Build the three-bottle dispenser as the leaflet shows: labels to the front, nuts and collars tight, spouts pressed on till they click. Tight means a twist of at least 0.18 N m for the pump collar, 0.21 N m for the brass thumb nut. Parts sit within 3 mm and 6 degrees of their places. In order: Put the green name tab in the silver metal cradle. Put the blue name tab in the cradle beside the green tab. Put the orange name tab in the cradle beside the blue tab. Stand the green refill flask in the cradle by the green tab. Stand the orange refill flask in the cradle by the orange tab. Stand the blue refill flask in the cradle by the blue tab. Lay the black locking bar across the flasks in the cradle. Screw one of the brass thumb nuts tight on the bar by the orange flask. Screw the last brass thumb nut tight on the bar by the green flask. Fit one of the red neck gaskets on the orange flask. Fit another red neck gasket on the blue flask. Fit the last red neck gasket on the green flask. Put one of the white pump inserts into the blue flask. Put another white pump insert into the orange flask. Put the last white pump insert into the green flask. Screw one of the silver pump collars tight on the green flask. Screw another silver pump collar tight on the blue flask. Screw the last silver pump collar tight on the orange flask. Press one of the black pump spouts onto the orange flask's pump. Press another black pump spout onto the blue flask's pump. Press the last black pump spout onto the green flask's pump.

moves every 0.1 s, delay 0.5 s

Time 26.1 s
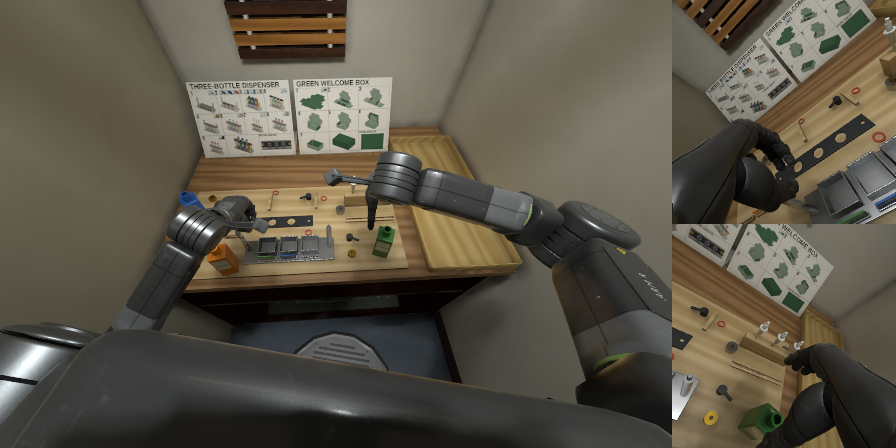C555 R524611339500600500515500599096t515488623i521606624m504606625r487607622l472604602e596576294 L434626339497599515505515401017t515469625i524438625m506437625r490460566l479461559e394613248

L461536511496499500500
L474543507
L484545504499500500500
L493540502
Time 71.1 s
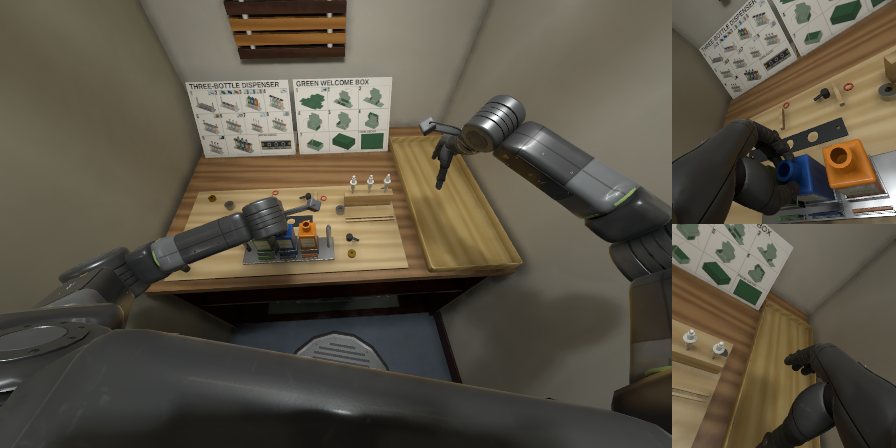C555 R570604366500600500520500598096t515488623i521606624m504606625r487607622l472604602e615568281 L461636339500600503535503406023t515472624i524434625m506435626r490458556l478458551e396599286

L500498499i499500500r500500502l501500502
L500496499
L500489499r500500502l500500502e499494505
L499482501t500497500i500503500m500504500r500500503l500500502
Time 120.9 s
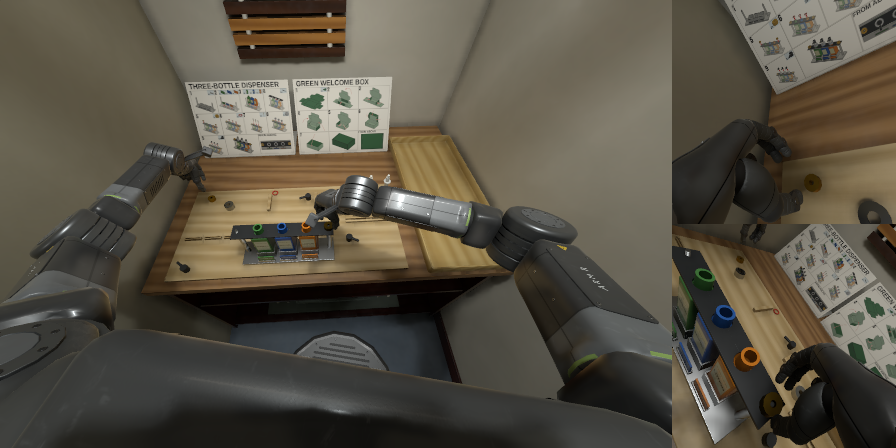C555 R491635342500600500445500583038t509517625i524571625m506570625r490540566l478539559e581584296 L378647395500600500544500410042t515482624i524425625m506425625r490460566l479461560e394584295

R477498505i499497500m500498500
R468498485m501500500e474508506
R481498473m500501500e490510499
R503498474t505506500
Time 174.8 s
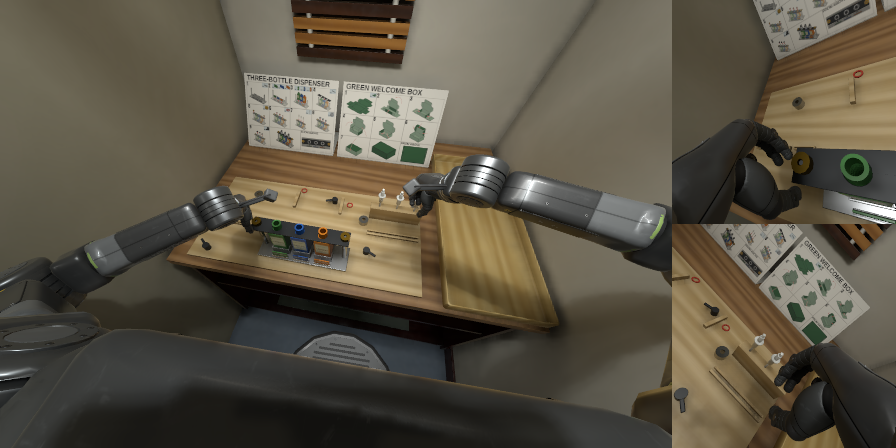C555 R555615342501600500495500600024t514528624i524566625m506567625r490541566l478539559e623562274 L438634341500600500541500409034t515477625i523427625m506429625r490460566l479461560e383590276

hold
Li500499500
hold
hold
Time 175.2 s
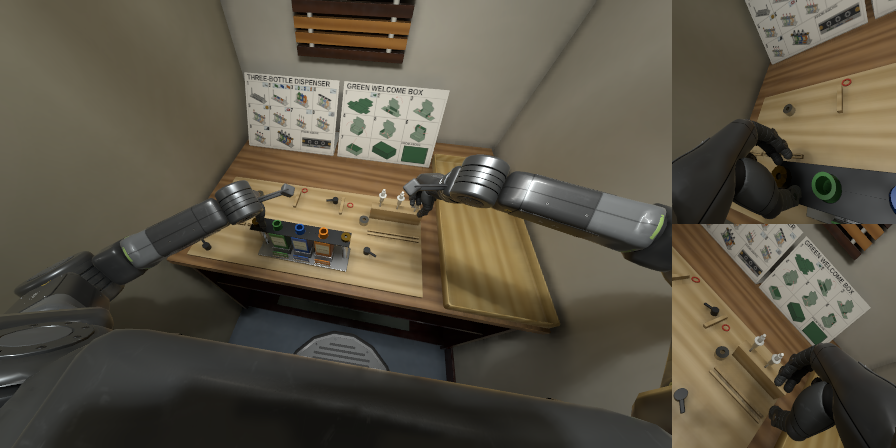C555 R555616342500600500495500600024t514528624i524566625m506567625r490541566l478539559e622562273 L444635348500600499541500409032t515477624i524430626m506429625r490460566l479461560e388594281

L482499492
L467499484501500500500
L475499478t499500500
L498499479
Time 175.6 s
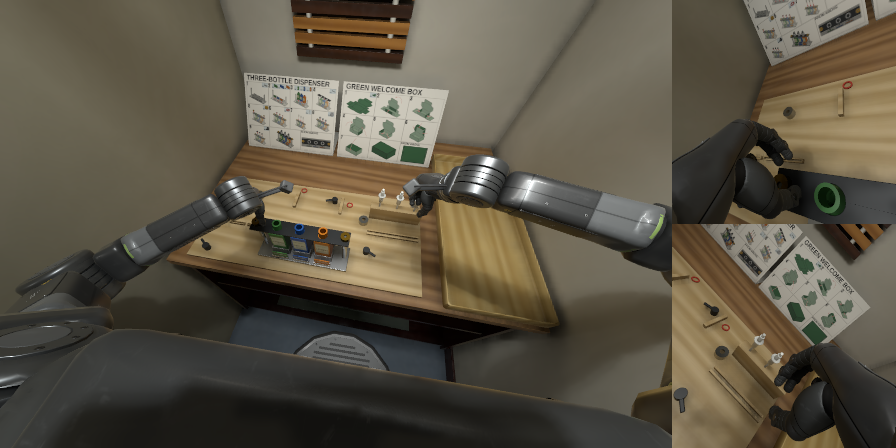C555 R555615342500600500495500600024t514528624i524566625m506567625r490541566l478539559e623562274 L444635349500600500540500408032t515477624i524429625m506430625r490460566l479461560e389594282

L523499493e512511510
L534499509
L527499520
L507499520i500505499m501501500
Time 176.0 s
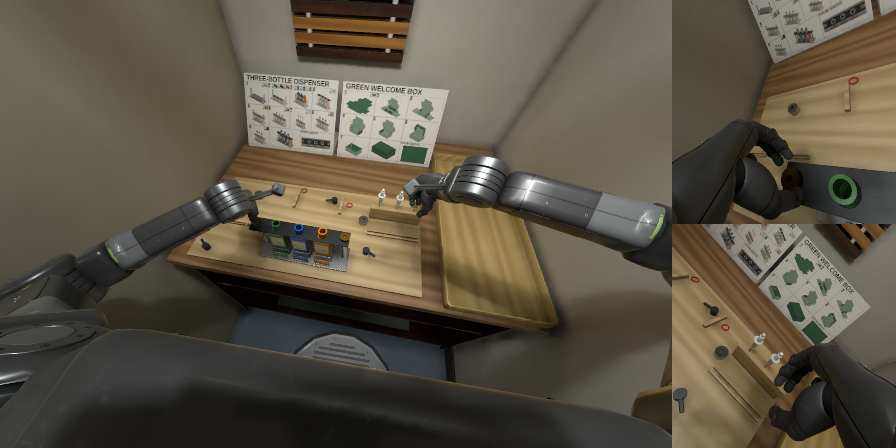C555 R555616342500600500494500600024t514528624i524566625m506567625r490541566l478539559e622562273 L436635345500600500540501409034t516478625i524429625m506430625r490460566l479461560e381589275

L480499506500501500500
L467499491500499500500
L482499487500491500500
L507499493500481500500t499497499i500499500
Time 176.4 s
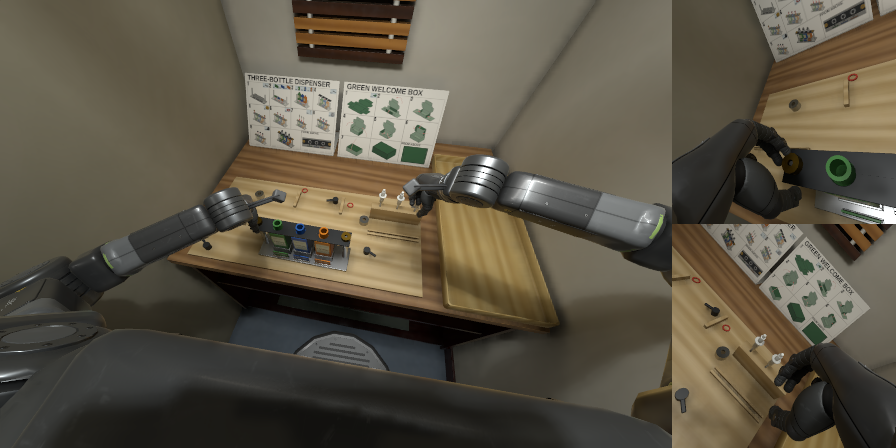C555 R555615342501600500495500600024t514528624i524566625m506567625r490541566l478539559e623562274 L444635344500600501541501409036t515478625i524427626m506426626r490460566l479461560e388594281

L516500498500476500500
L509500500500477500500
L503500500500485500500
hold
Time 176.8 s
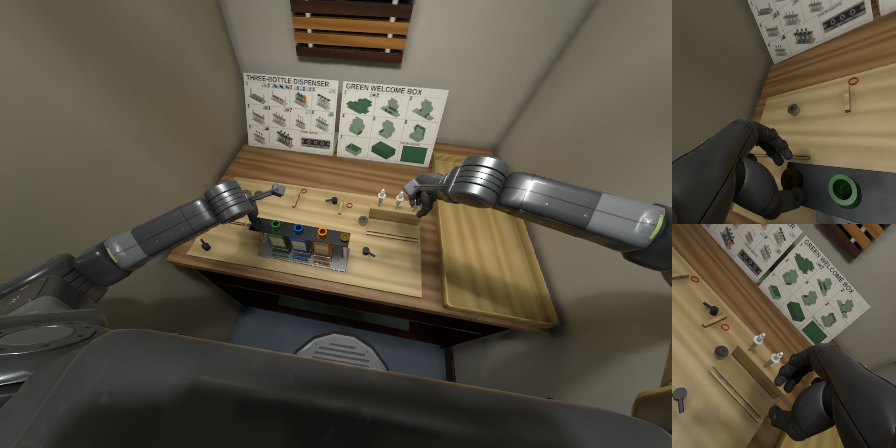C555 R555616342500600500494500600024t514528624i524566625m506567625r490541566l478539559e622562273 L436635346500600500542500409035t515479625i524430625m507429625r490460566l479461560e383590277

hold
hold
hold
hold
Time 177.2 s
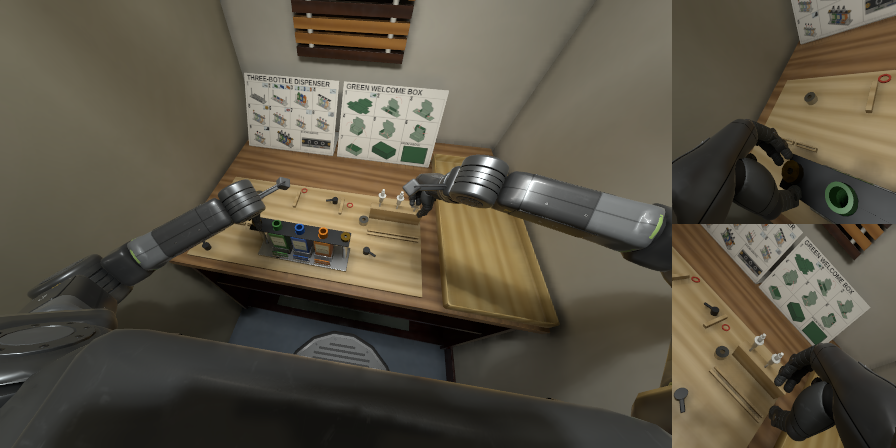C555 R555616342500600500495500600024t514528624i524566625m506567625r490541566l478539559e622562273 L440635345501600500567500426033t515477624i524429625m507429625r490460566l479461560e393599282

Lt500499500i500502500m500503500
L501498499t500497500i500504500m500505500
Lm500505500
Lt500497500i500504500m500505500
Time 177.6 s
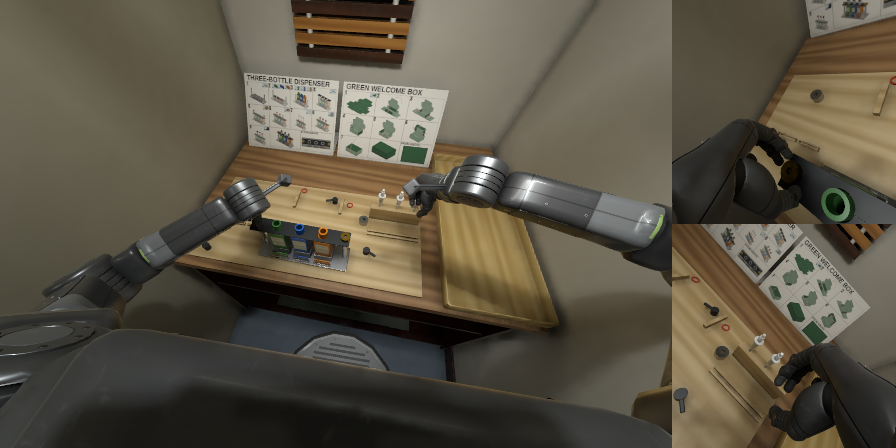C555 R555616342500600500495500600024t514528624i524566625m506567625r490541566l478539559e623562274 L441635345500600500569500428033t515477624i524429625m507429625r490460566l479461560e393599282

Lt500497500i500504500m500505500
Lt500497500i500499500m500505500
Lt500497500m500501500
Lt500497500
Li500502500m500503499
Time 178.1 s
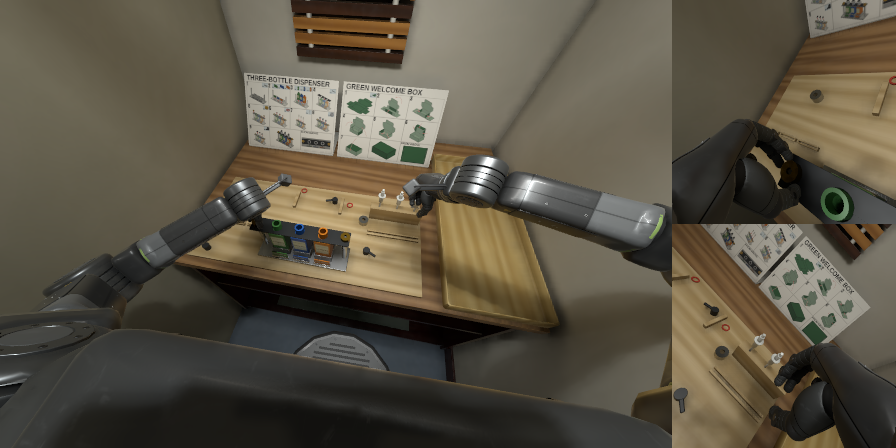C555 R555616342500600500495500600024t514528624i524566625m506567625r490541566l478539559e622562273 L441635345500600500569500428026t515475624i524432625m507434625r490460566l479461560e393599282

Lt500492498i499505499m499507497r500499498l500499498
L500500500500501500500t500491497i499506499m499508497r500500497l501500497
L500500499500508500500t501488497i499506499m499509497r500500497l501499497
L500499499500516501500t502486496i500507499m500509497r500500497l501499497e485488495
L500499499500520501500t501485495i499507498r500500497
L501499499500520500500t500484494i499508497m500509496r500500497l500500498
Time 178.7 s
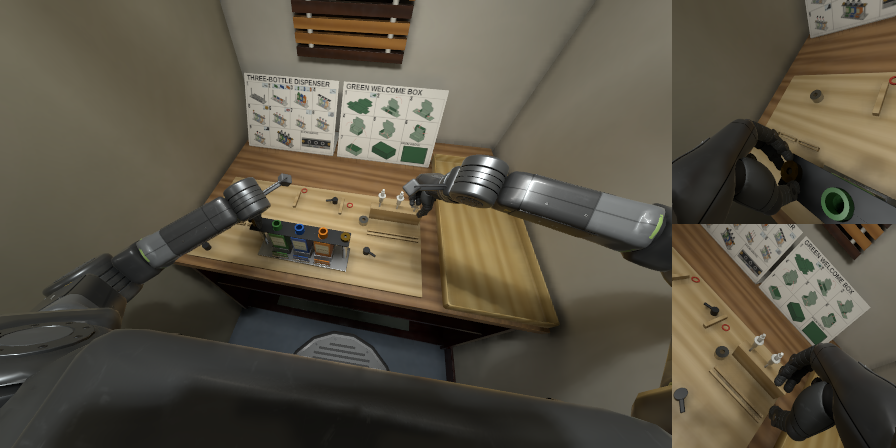C555 R555616342500600500495500600024t514528624i524566625m506567625r490541566l478539559e622562273 L441635345500600500569500428021t515471624i524433625m507437626r490460566l479461560e393599282

L501499499500520499500t498481494i499510497r500500497l500500498
L502499500500520499500t497480493i499512497m500510496l500500498
L502499500501519500500t495479492i499513496r500499497l500499498
L503499500501518500500m500509496l500499498
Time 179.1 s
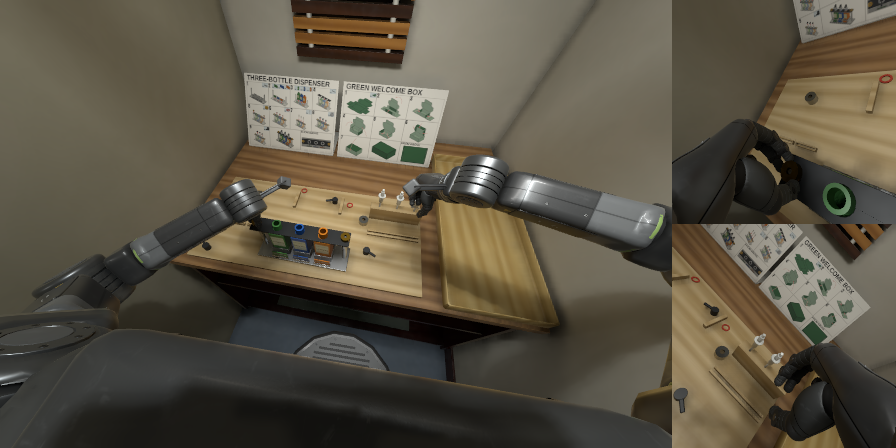C555 R555615342500600500495500600024t514528624i524566625m506567625r490541566l478539559e623562273 L440635345499600500558500418019t517470624i523434625m506439625r490460562l479460556e388595281

L503499500500517499500t492479492
L503499500500517499500
L503498500500517499500t489480492r499499499l500499499
L503498499500518499500
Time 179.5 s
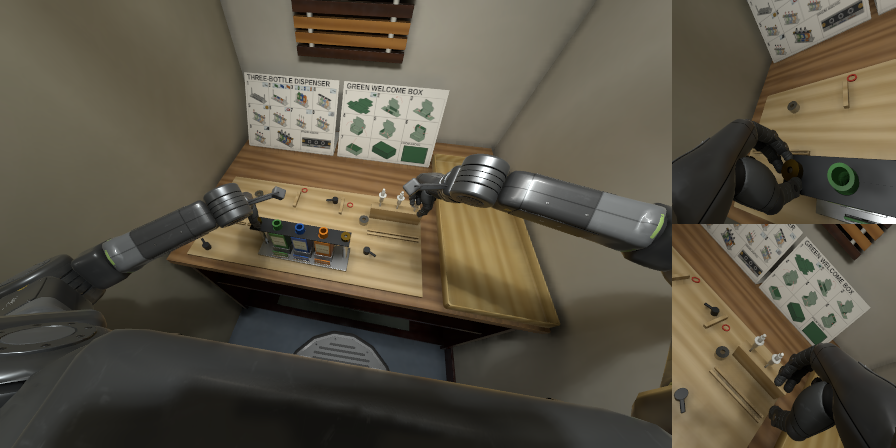C555 R555615342500600500495500600024t514528624i524566625m506567625r490541566l478539559e623562274 L440635345499600500533500406018t521469624i523433625m506441625r490460559l479460553e382589277

L503498499500518499500t487480492i499514496r500498499
L504498499500518499500t494480493i499516496m501508497
L505498499500518500500
L506498497500518500500t507489498i498518495m500506498
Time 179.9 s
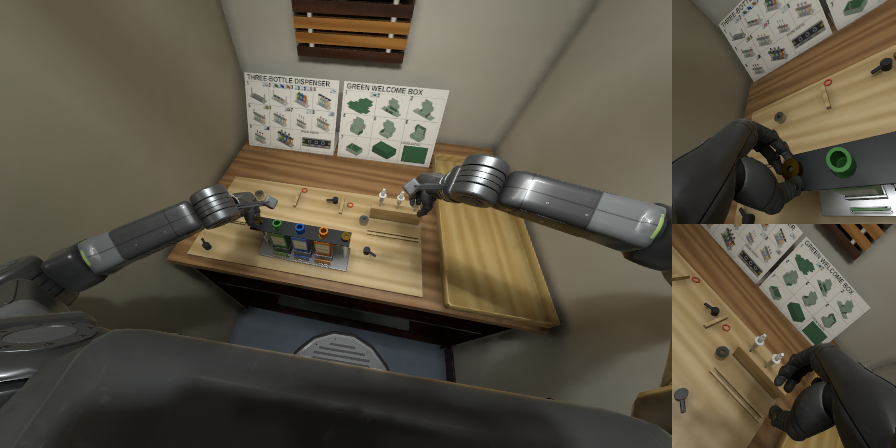C555 R555615342500600500495500600024t514528624i524566625m506567625r490541566l478539559e623562274 L440635345499600500511500401016t523469623i523433625m505442624r490459557l478459552e378584274

L507499496500519499500t509489497i497519494m500506498
L507499496500517499500t509487496
L507499496500511499500t509484495i497520493
hold
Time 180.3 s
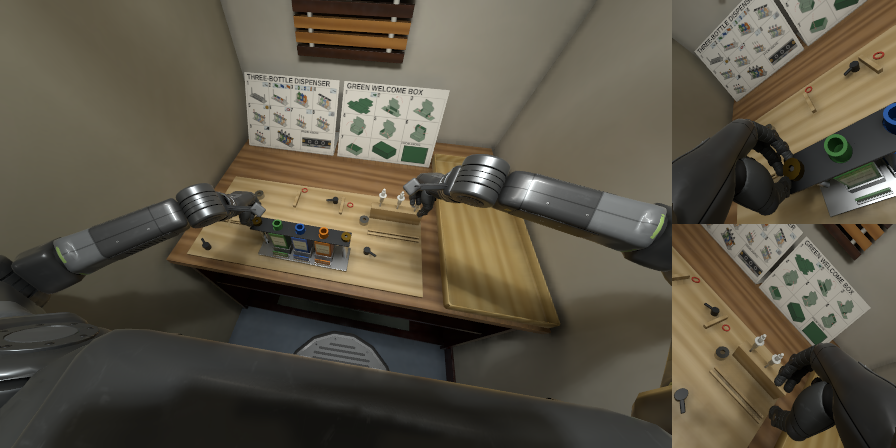C555 R555615342501600500495500600024t514528624i524566625m506567625r490541566l478539559e623562273 L440635345499600500486500401004t506459620i524434625m506446623r490457556l478458551e375578271

hold
L507500495499507499500t509483494m499503499
L507500495499512499500
L507500495499510499500t510484494m499506496
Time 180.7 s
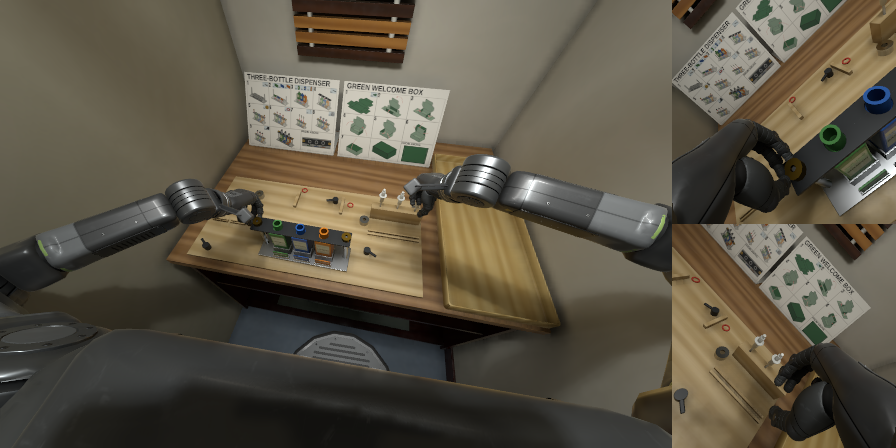C555 R555615342501600500494500600024t514528624i524566625m506567625r490541566l478539559e624562273 L440634346499600501464501407005t509461621i523435626m506449623r490457556l478458551e373574270

Lt508482493i499516495
Lt508482493i499516495m500508496
hold
hold
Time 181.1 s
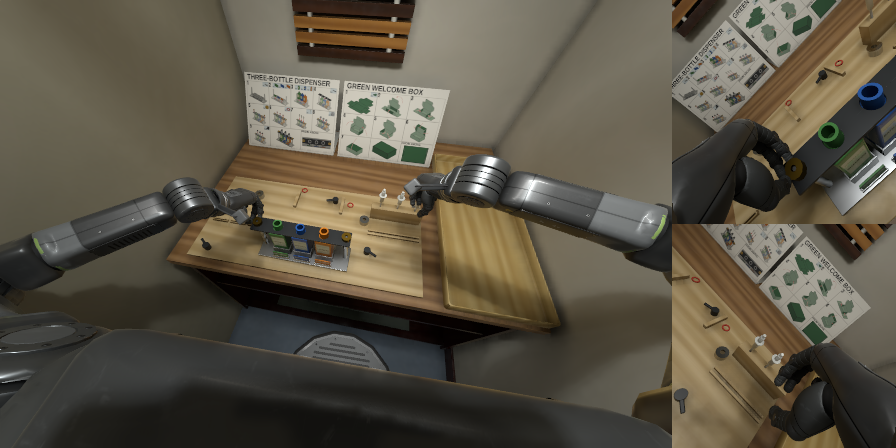C555 R555615342500600500495500600024t514528624i524566625m506567625r490541566l478539559e624562273 L440634346499600501458501409004t509461622i523435626m506449623r490457556l478458551e373573270

L501498498500500500500
hold
hold
L503499496t507483493i497516495m499510495
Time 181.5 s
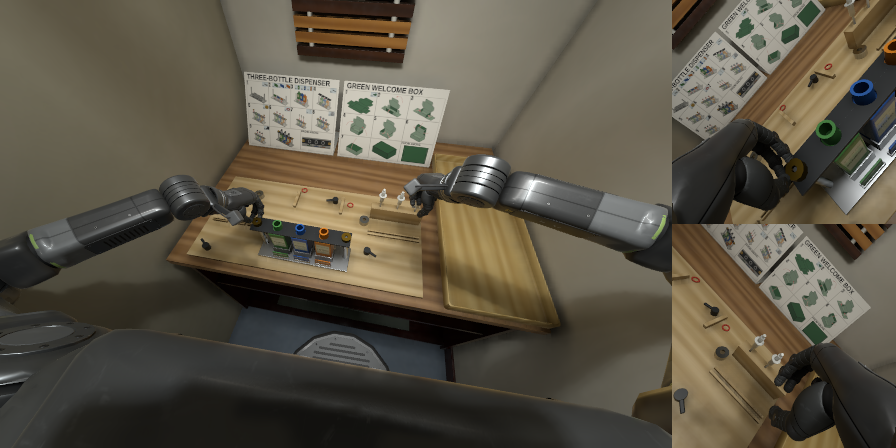C555 R555615341501600500494500600024t514528624i524566625m506567625r490541566l478539559e624562272 L440634346499600502453501412002t509459621i523436626m506449624r490457556l478458551e373573270

hold
L500499499500500500500
Lt507482493
hold
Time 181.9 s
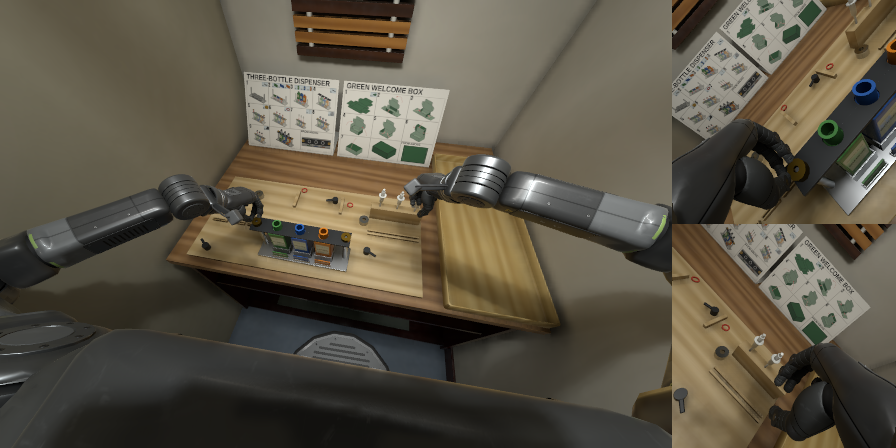C555 R555615341500600500495500600024t514528624i524566625m506567625r490541566l478539559e623562273 L439634347498600502453501411000t510458621i524437626m506449624r490457556l478458551e372573270

L501499497i498515495m498510495
L500499499500500500500t507483492
Lt507484492
hold
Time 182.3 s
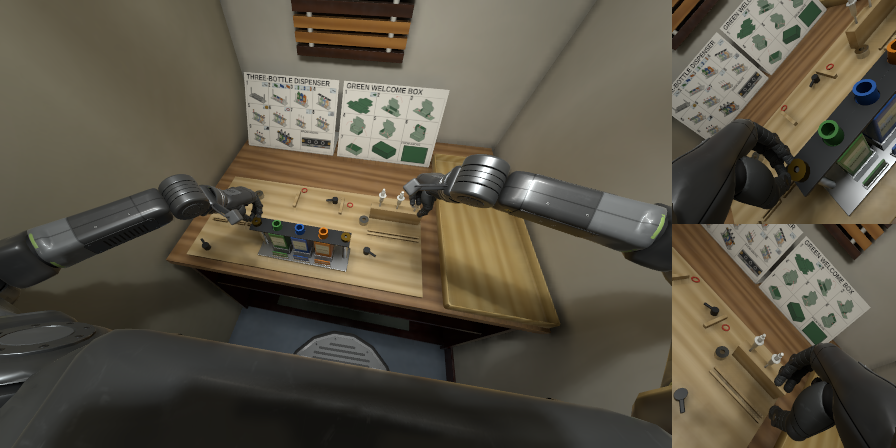C555 R555615342500600500495500600024t514528624i524566625m506567625r490541566l478539559e623562273 L439634347499600502453501412000t511457621i523439626m507448624r490457556l478458551e372573270

L501499497i498514495m500509495
Lt505489494
hold
L501500496t504491495
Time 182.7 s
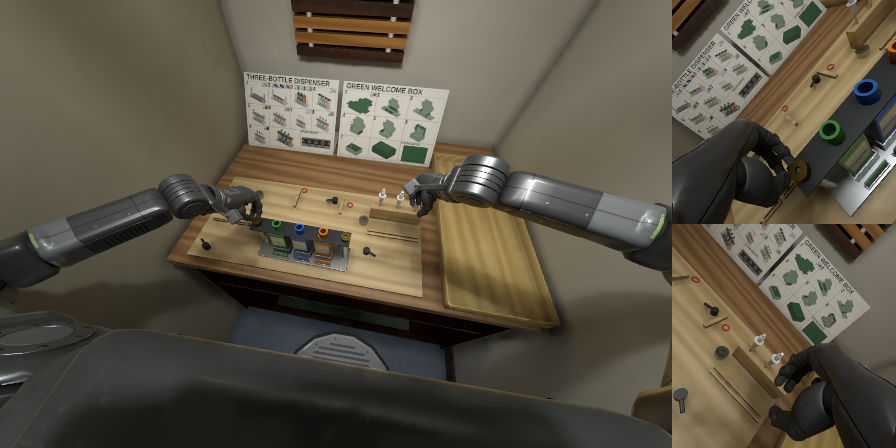C555 R555615342500600500495500600024t514528624i524566625m506567625r490541566l478539559e623562273 L438634348499600503453502412000t512455621i523440626m505448625r490457556l478458551e372573270

L504501492498497499500t504498498i499508496m501503497r500501502l500501501
L508501488497495499500t502514503i500497499m501491501r500501504l501501503
L509501487497493499500t502526505i500489500m501480502r500502508l501503506
L508501490498491499500t504529506i501488501r500501505l501502506
L505502492499487499500t506531506m501487501
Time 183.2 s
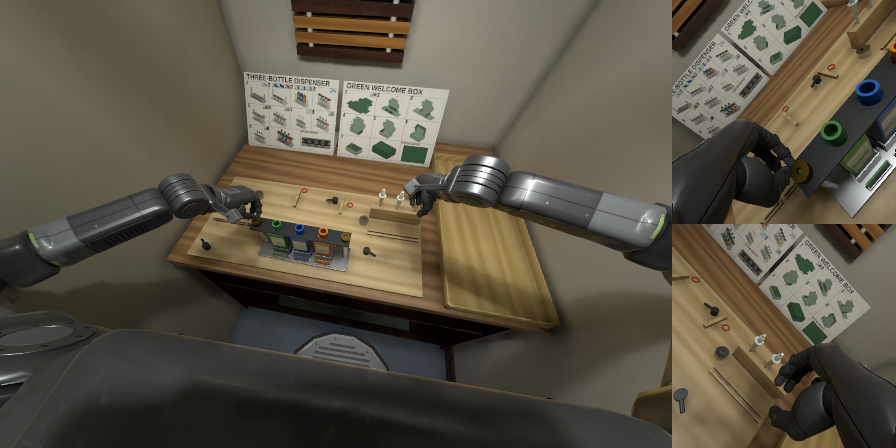C555 R555615342500600500494500600024t514528624i524566625m506567625r490541566l478539559e623562273 L438634348499600503453502412000t514452619i523441626m504449624r490457556l478458551e372573270

L502502496500482500500t508522503i500497500m501495500r500500502
L500500500500474500500t502504501m501499500l500500502
L500500501499466500500t500495501r500500502
L500499501500461500500t498492500r500500502
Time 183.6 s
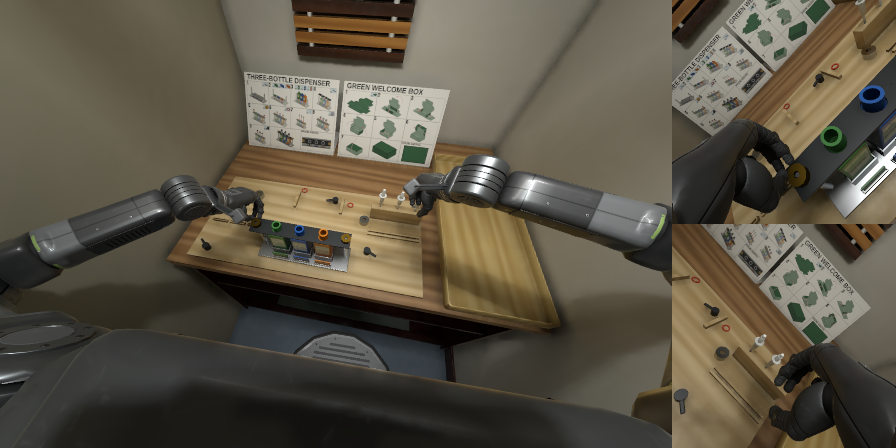C555 R555615341500600500495500600024t514528624i524566625m506567625r490541566l478539559e623562273 L441634345500600501462501408020t511467621i523432625m505432626r490459563l479461557e373574270

L500499500500459501500r500501501
L501499499500459501500m500501500
L501499499500461501500t499498500m500501499e532530520
L500499500500468501500
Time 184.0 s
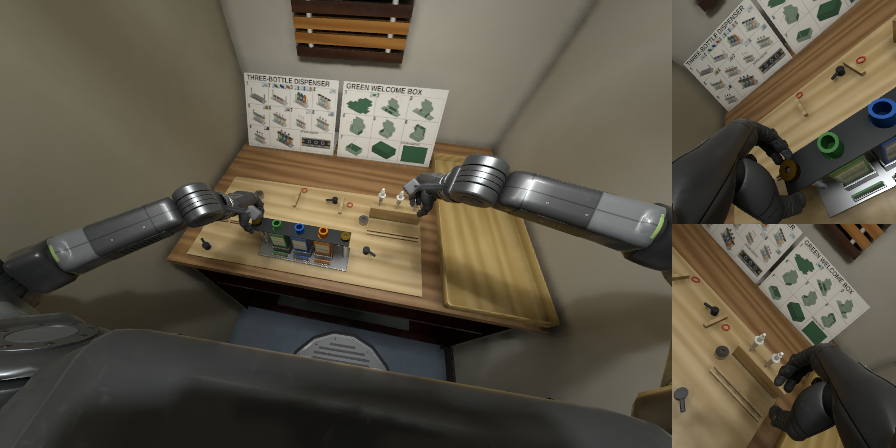C555 R555615342500600500495500600024t514528624i524566625m506567625r490541566l478539559e623562274 L441635345500600500496500400040t517483624i523429625m506428626r490459565l479461559e376581272

L500499500500475501500t500499500
L500499499500486500500
L500499499500494500500
hold
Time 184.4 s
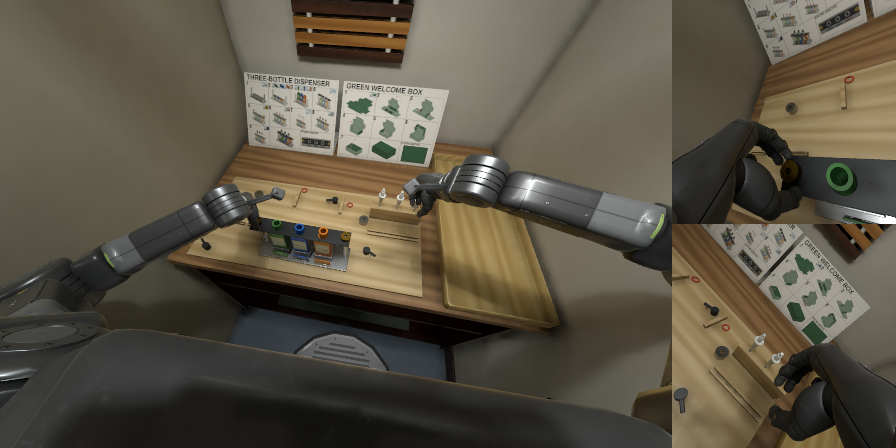C555 R555615342500600500495500600024t514528624i524566625m506567625r490541566l478539559e622562274 L441635345500600500550500413034t515478624i523429625m506429626r490460566l479461560e387595279

hold
hold
L501499499
Lt500498500i500503500m500502500
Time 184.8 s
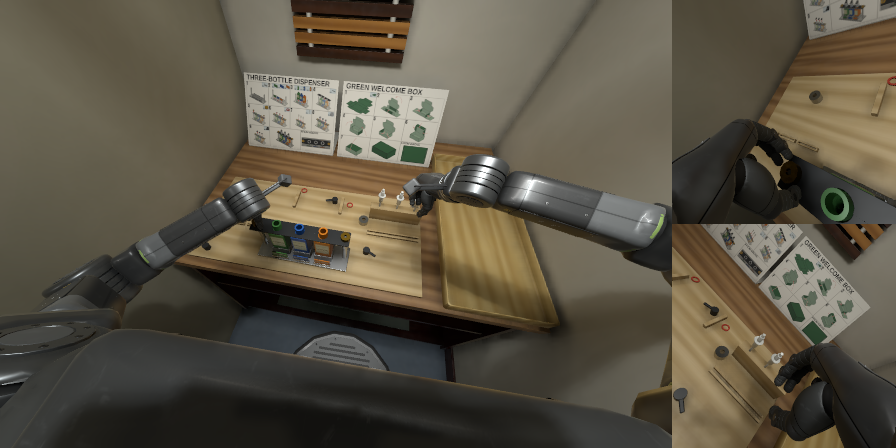C555 R555615342500600500495500600024t514528624i524566625m506567625r490541566l478539559e622562273 L441635345500600501569500428033t515477624i523429625m506429625r490460566l479461560e393599282

L501499499t500496500i500505500m500504500
Li500505500m500504500
Lt500496500i500505500m500504500
Lt500497500i500505500m500504500
Lt500497500i500500499m500504500
Lt500501500i500500499m500504500
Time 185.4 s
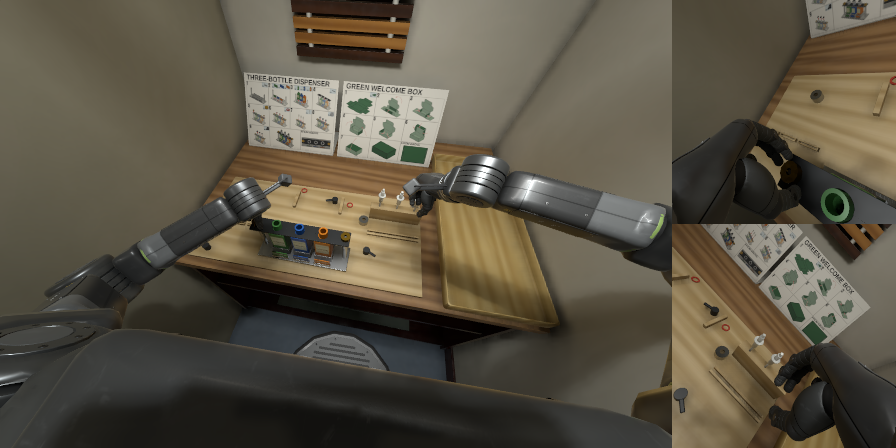C555 R555615342500600500495500600024t514528624i524566625m506567625r490541566l478539559e622562273 L441635345500600500569500428029t515475624i523432625m506431625r490460566l479461560e394600282

Lm500504500
Lt500496499i500503499m500501499
Lt501485496i499507498m500505497r500499498l500500498
Lt502481495i499509498m500507497r500500497l501500497
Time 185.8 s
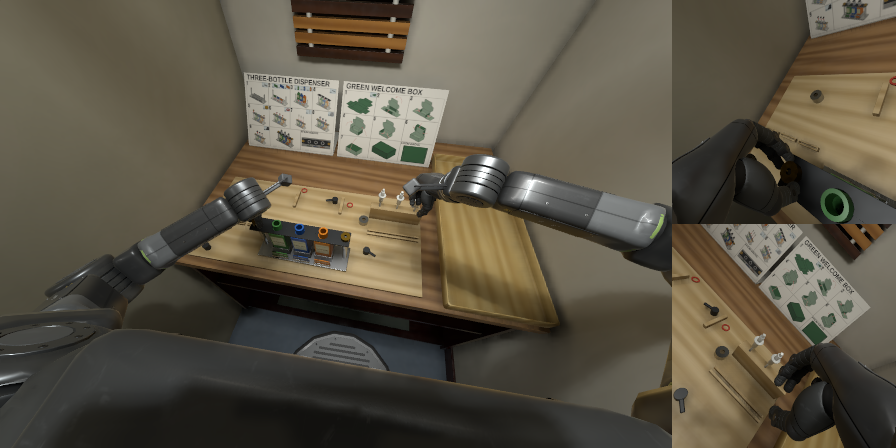C555 R555615342500600500495500600024t514528624i524566625m506567625r490541566l478539559e623562273 L441635345500600501569500428022t515472624i524434625m506436625r490460566l479461560e394600282

Lm500508497
L500499499500502500500i499509498r500500497l501499497
L500499499500508500500t502483495m500509497r500500497
L500499499500515500500i498510497l500500498
L500499499500520500500t501482494r500500497l500500498
L501499499500521500500t500479493i498512496m499509496l500500498
L502499499500521500500t499477492i498513496r499499497l500499498
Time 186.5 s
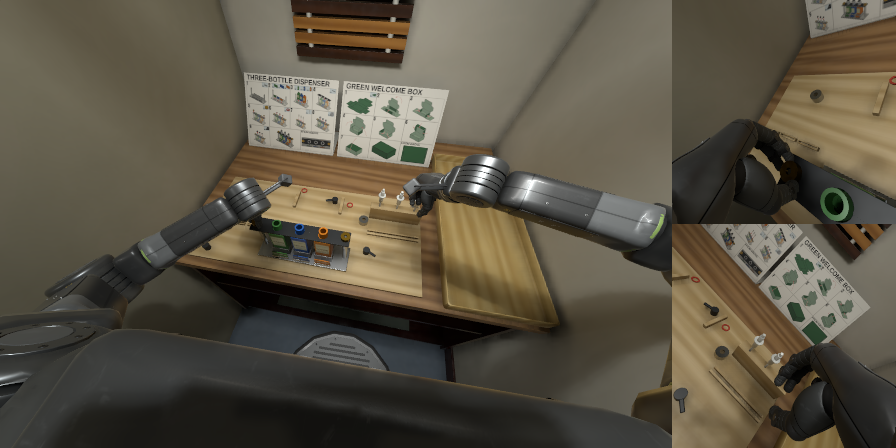C555 R555615342500600500495500600024t514528624i524566625m506567625r490541566l478539559e622562273 L441635345500600500569500428019t515470624i524435625m506438625r491460563l479461557e393599282

L502499499500519500500i499514496l500499498
L502499500500514500500t496478491i499515495
L502499500500509500500t494478491r500499499l500499499
L502499500500507499500
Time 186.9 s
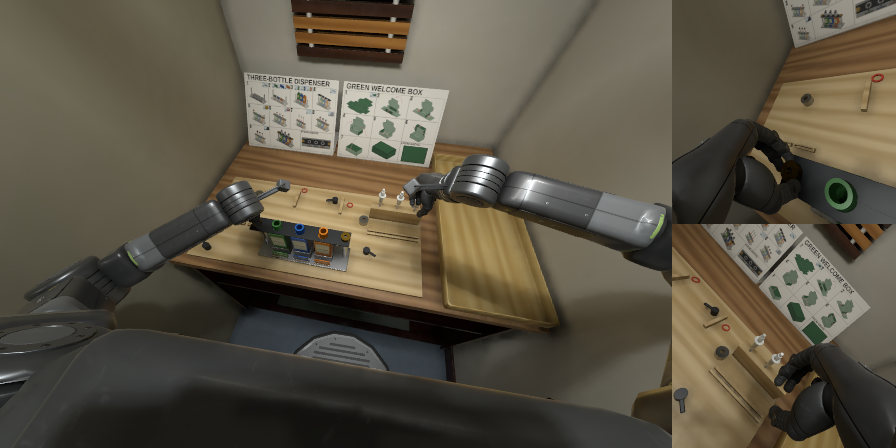C555 R555615342500600500495500600024t514528624i524566625m506567625r490541566l478539559e623562273 L441635345500600500552500414018t518470624i523435625m506439625r491460559l479460554e387595279

L502499499500507499500t492478492i498516495r500498499
L502498499500506500500
L502498500500506500500
L503499500500506500500t490479492m501506497e495492500
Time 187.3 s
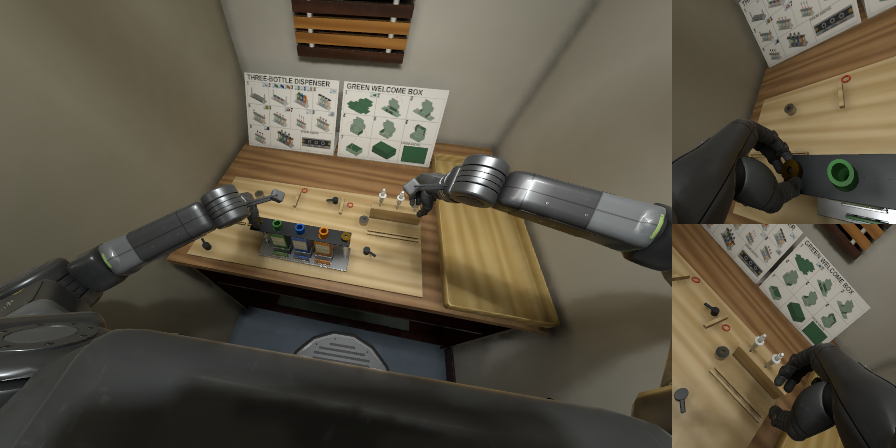C555 R555615342500600500495500600024t514528624i524566625m506567625r490541566l478539559e623562274 L441635345499600500532500405017t521469624i524433625m505441624r490459557l479459552e383591276

L501499499500500500500e500500500
hold
Lt489479492
L501499500500500500500
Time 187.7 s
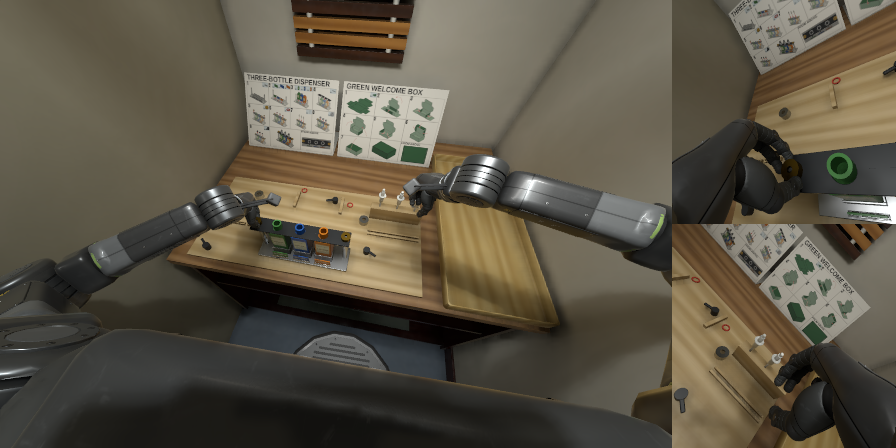C555 R555615342500600500495500600024t514528624i524566625m506567625r490541566l478539559e623562273 L440635344499600500524500403017t521468624i524433625m505441624r490457556l478458551e381589275

Lt488479491
Lt491481493i498514496m501505498
L502498500500498500500t496492498i499506499m501502499
L503498500500495499500t501500500i500499500m500499500
